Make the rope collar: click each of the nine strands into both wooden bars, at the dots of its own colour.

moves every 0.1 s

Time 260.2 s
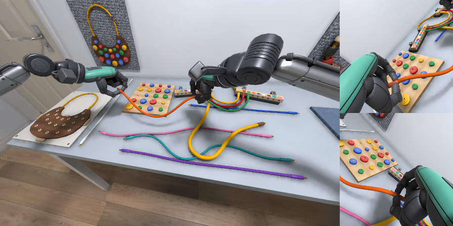C544 R518565333482597515469480593000t517538605i519556608m506545563r490543556l478542551e606541259 L452566347527595515437529428000t516462605i519444608m507455563r490457556l478458551e376543255 E510527

R518502499507481506500 L529501497503516493500
R518501500507481506500 L529500497503516493500
R518500500507482506500 L529501497503516493500
R518500500507482506500 L528500497503517493500
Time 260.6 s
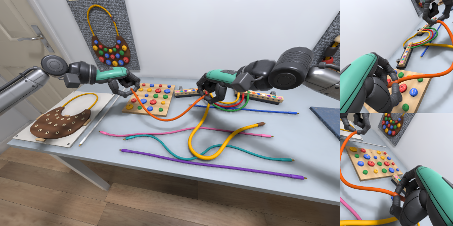C544 R525566333470594519449468580000t517538605i519556608m506545563r490543556l478542551e614544249 L464567345539591511425538446000t516462605i519444608m507455563r490457556l478458551e381551261 E510527

R519500500507481506500 L529500497503517493500
R519501500508481506500 L531500497503516494500
R521501500508481507500 L534500497503516494500
R522500500507481506500 L537500497503516493500
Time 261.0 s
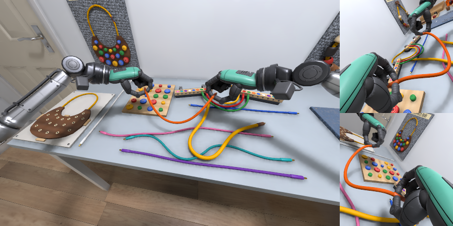C544 R532566333457588519434455561000t517538605i519556608m506545563r490543556l478542551e616549243 L477566344549587505419547466000t516462605i519444608m507455563r490457556l478458551e389560269 E510527

R524500500507481506500 L539501496503516493500e528516523
R523499499507482506500 L539501496503515494500
R518500499506486505500 L531500497502511495500
R512499499504491503500 L521499498501507497500
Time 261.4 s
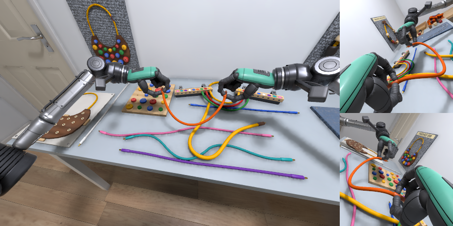C544 R541565333446583516426445540000t517538605i519556608m506545563r490543556l478542551e615555242 L493566342556583497418555484000t516462605i519444608m507455563r490457556l478458551e400566277 E510527

R505499499502495501500 L509500498501504498500
hold
L500500500500500500500
hold
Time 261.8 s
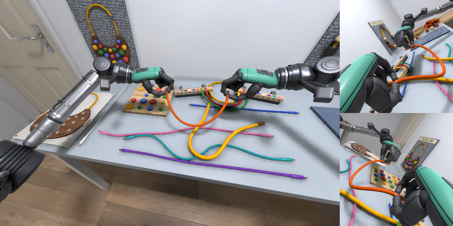C544 R542565333445582515425444535000t517538605i519556608m506545563r490543556l478542551e614556243 L495566342557582496419557488000t516462605i519444608m507455563r490457556l478458551e403567279 E510527

hold
hold
hold
hold
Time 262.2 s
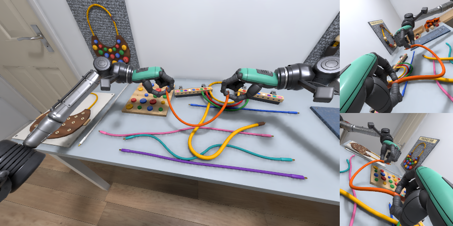C544 R542565333445582515425444535000t517538605i519556608m506545563r490543556l478542551e614555243 L495566342557582496418556487000t516462605i519444608m507455563r490457556l478458551e403567279 E510527

hold
hold
hold
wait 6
B501498500
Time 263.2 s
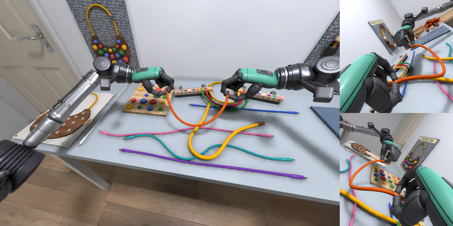C544 R542565333445582515425444535000t517538605i519556608m506545563r490543556l478542551e614555243 L495566342557582496418556487000t516462605i519444608m507455563r490457556l478458551e403567279 E510527

B504490500
B509476500
B515461500
L505500500 B520450500
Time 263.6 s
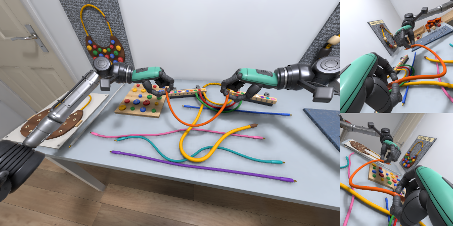C544 R543565333445582515425444535000t517538605i519556608m506545563r490543556l478542551e612556243 L495566342558582496419557487000t516462605i519444608m507455563r490457556l478458551e401567278 E510527

B522445500
B521445500
B518452501
B514464501
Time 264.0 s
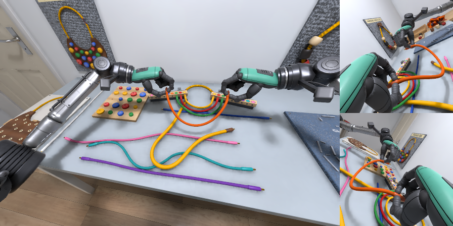C544 R542565333445582515426443536000t517538605i519556608m506545563r490543556l478542551e611555242 L495566342557582496418556487000t516462605i519444608m507455563r490457556l478458551e400567278 E510527

B509479500
hold
hold
hold
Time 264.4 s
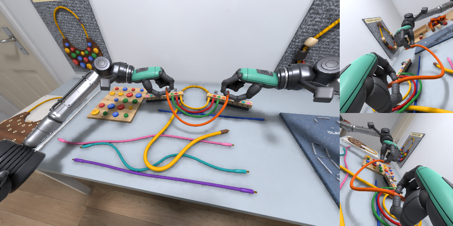C544 R542565333445582515425444535000t517538605i519556608m506545563r490543556l478542551e615556243 L495566342557582496418556487000t516462605i519444608m507455563r490457556l478458551e403567279 E510527

hold
hold
hold
hold
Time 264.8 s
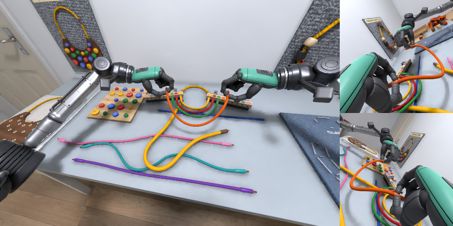C544 R542565333445582515425444535000t517538605i519556608m506545563r490543556l478542551e614555243 L495566342557582496418556487000t516462605i519444608m507455563r490457556l478458551e402567279 E510527

hold
hold
hold
hold
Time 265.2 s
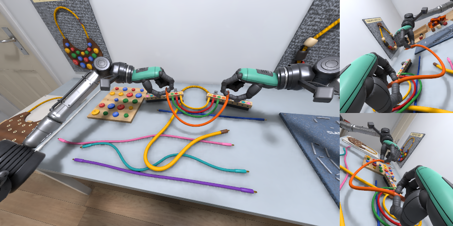C544 R542565333445582515425444535000t517538605i519556608m506545563r490543556l478542551e614555243 L495566342557582496418556487000t516462605i519444608m507455563r490457556l478458551e403567279 E510527

hold
hold
hold
hold
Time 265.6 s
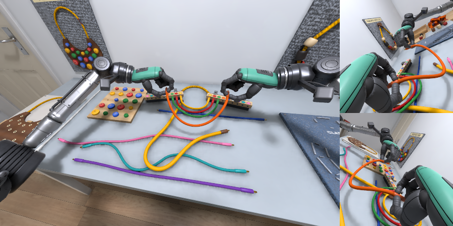C544 R542565333445582515425444535000t517538605i519556608m506545563r490543556l478542551e614555243 L495566342557582496418556487000t516462605i519444608m507455563r490457556l478458551e403567279 E510527

hold
hold
hold
hold
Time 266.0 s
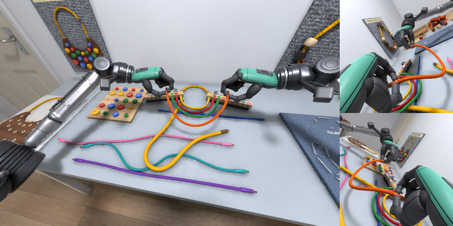C544 R542565333445582515425444535000t517538605i519556608m506545563r490543556l478542551e614555243 L495566342557582496418556487000t516462605i519444608m507455563r490457556l478458551e403567279 E510527

hold
hold
hold
hold
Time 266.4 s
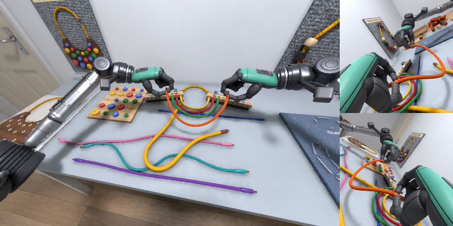C544 R542565333445582515425444535000t517538605i519556608m506545563r490543556l478542551e614555243 L495566342557582496418556487000t516462605i519444608m507455563r490457556l478458551e403567279 E510527

hold
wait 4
R500500500 L500500500
R501505504 L500505504
R503512508 L500512509
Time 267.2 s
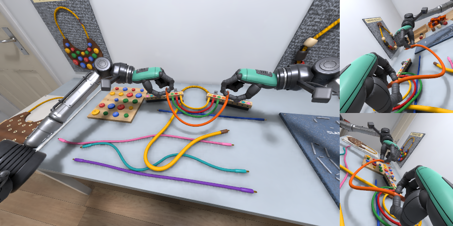C544 R543566334445582515425444536000t517538605i519556608m506545563r490543556l478542551e614556243 L495568343557582496418556487000t516462605i519444608m507455563r490457556l478458551e403567279 E510527

R506524516 L500523517
R508532522 L501532524
R509537526 L501537527
R509537526 L501536527
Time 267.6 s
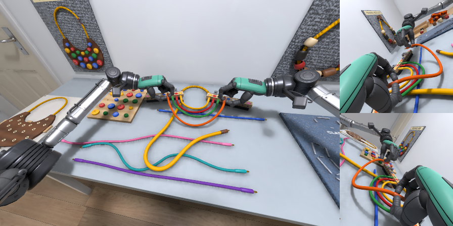C544 R546579343445582515425444535000t517538605i519556608m506545563r490543556l478542551e609561248 L495580352557582496418556487000t516462605i519444608m507455563r490457556l478458551e409570281 E510527

R508532522 L500531524
R507525517e487504513 L499524519
R506516511 L499516513
R504508506 L500509507
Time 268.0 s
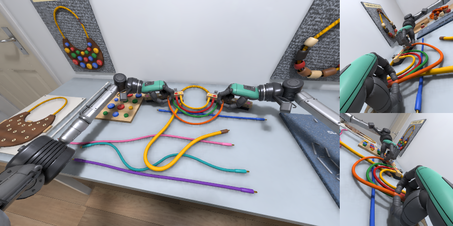C544 R549589349445582515425444535000t517538605i519556608m506545563r490543556l478542551e603563254 L495590359557582496418556487000t516462605i519444608m507455563r490457556l478458551e417571284 E510527

R501503503 L500504503
hold
R500500500
hold
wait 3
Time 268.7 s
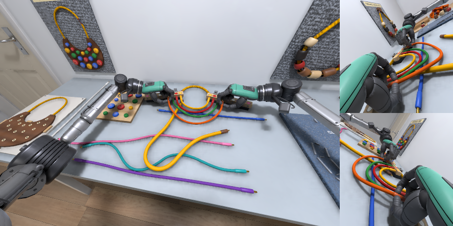C544 R549589350445582515425444535000t517538605i519556608m506545563r490543556l478542551e602563255 L495590360557582496418556487000t516462605i519444608m507455563r490457556l478458551e418571285 E510527

hold
hold
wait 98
R501503501501504500500 L500502501498498500500
R501506502501507499500 L499504502496497500500
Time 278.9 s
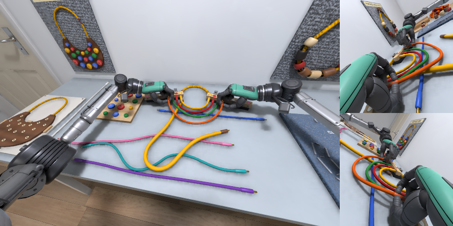C544 R549589350445582516426444536000t517538605i519556608m506545563r490543556l478542551e603564254 L495591360557582496418556486000t516462605i519444608m507455563r490457556l478458551e418571285 E510527

R501506502501506499500 L499505503
R501503503 L500503503
R502501504 L500501504
R502500504 L499500505
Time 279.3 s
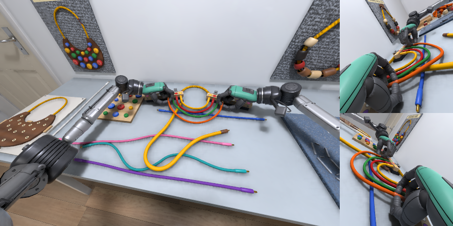C544 R550591351447582520428444540000t517538605i519556608m506545563r490543556l478542551e603565253 L495592361557582494419556483000t516462605i519444608m507455563r490457556l478458551e419571285 E510527

R502499505 L499499505
R502500505 L500500506
R502499504
L499500504500499500500
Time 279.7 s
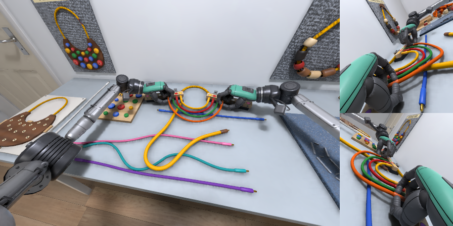C544 R550591353447582520427444540000t517538605i519556608m506545563r490543556l478542551e602564255 L495592363557582494419556484000t517462605i519444608m507455563r490457556l478458551e421571287 E510527

hold
hold
hold
hold
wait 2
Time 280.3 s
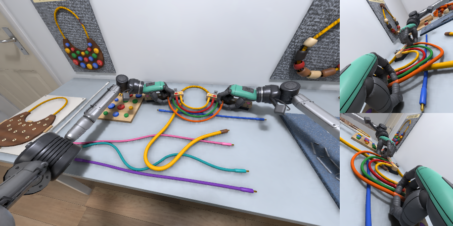C544 R550591353447582520427444540000t517538605i519556608m506545563r490543556l478542551e602564255 L495592363557582495419556483000t517462605i519444608m507455563r490457556l478458551e420571287 E510527

hold
hold
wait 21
R503500503500499500500 L497500504500501500500
R505500504501499500500 L495500505501502500500
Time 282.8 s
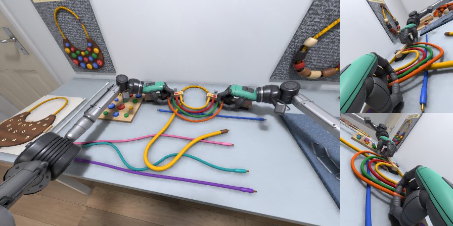C544 R550591353447582519427444539000t517538605i519556608m506545563r490543556l478542551e602564255 L495592363557582494418556484000t517462605i519444608m507455563r490457556l478458551e421571287 E510527

R507500505502499499500 L494500507502501500500
R507500505503501499500 L494501508503499500500
R505499505502502499500 L496500508503498500500
R504498506502502499500 L498499507502497501500t505476483i506524481
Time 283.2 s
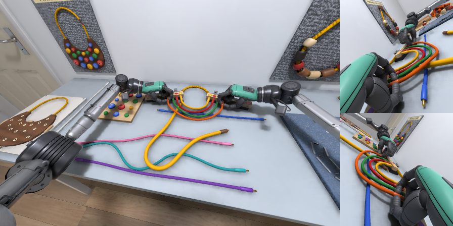C544 R551591354448582522426443537000t517538605i519556608m506545563r490543556l478542551e602565256 L494592364557582497418556487000t517462605i519444609m507455563r490457556l478458551e421570288 E510527

R503498507501502499500 L499499508
R503499507502502499500 L499500508501498500500
R503501507502502499500 L499502508502498500500
R504502506502502499500 L498503507502498500500
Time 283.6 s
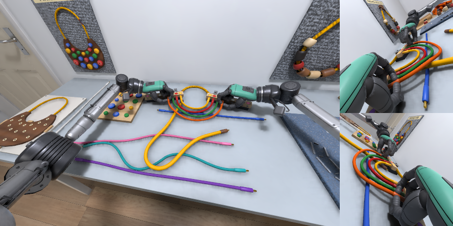C544 R551591355449583524426444537000t518538605i519556608m506545563r490543556l478542551e602565255 L495592365557582499418556487000t519462606i519444609m507455563r490457556l478458551e421571288 E510527

R505502506501502499500 L496503507502497501500
R507502505501502499500 L495503507
R508501505501503499500 L494502508502498501500e495497500
R508499506502503499500 L494501508502498500500e495496500
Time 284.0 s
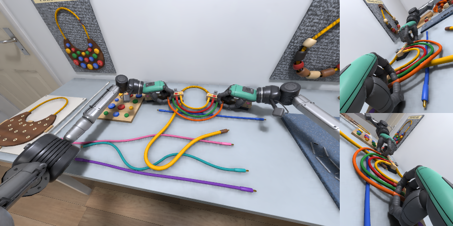C544 R551592355451583526426444537000t518538605i519556608m506545563r490543556l478542551e603565254 L495592365556583502418556487000t519462606i519444609m507455563r490457556l478458551e419571287 E510527

R507499507 L495501508
R505499508501502500500 L497501508501497500500
R505499508501502500500 L498501508
hold
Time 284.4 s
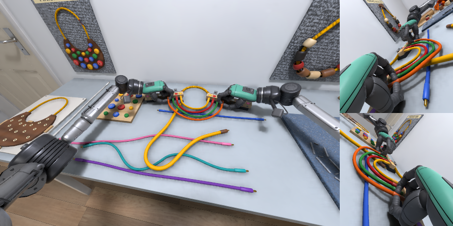C544 R551592355451583529426444537000t519538605i519556608m506545563r490543556l478542551e603565254 L495592365556583505418556487000t519461606i519444609m507455563r490457556l478458551e418571286 E510527

hold
hold
R504499505500502500500
R505499505501502499500
